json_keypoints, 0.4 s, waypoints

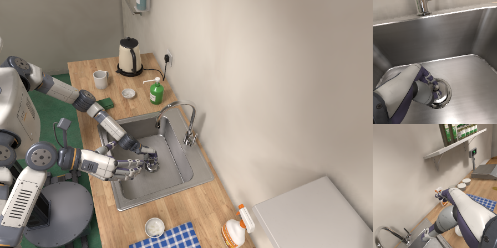R 472 -334 1386, 72 48 -51, 59 -80 8, 96, tips 15 -12 123, 21 106 124, 4 106 125, -13 107 122, -28 104 102. L 632 -37 766, 15 -46 -88, -95 -30 0, 7, tips 16 -32 124, 15 -62 125, 7 -45 62, -10 -43 56, -22 -42 51. Base. Camera 454 -742 2032, 28 58 -76, 95 -27 14
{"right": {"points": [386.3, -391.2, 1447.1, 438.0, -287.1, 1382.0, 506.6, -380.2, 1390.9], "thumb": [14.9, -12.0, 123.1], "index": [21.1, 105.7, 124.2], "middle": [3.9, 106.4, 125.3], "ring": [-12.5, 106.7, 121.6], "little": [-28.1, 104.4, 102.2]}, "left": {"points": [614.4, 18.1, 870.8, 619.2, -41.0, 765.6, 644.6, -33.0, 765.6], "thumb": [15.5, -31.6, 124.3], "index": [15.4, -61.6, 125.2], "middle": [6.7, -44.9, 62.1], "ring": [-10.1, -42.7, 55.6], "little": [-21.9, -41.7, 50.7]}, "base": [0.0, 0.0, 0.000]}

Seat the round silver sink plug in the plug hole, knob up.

{"right": {"points": [386.3, -391.1, 1447.1, 438.1, -286.9, 1382.1, 506.7, -380.0, 1391.0], "index": [21.1, 105.6, 124.3], "ring": [-12.6, 106.7, 121.6]}, "left": {"points": [613.9, 18.2, 861.5, 621.9, -40.0, 756.4, 640.9, -34.0, 756.4], "thumb": [16.2, -44.1, 120.2], "index": [17.5, -49.2, 121.0], "middle": [6.7, -44.9, 63.1], "ring": [-10.7, -42.2, 55.9], "little": [-21.2, -40.9, 51.5]}, "base": [0.0, -0.1, 0.000]}
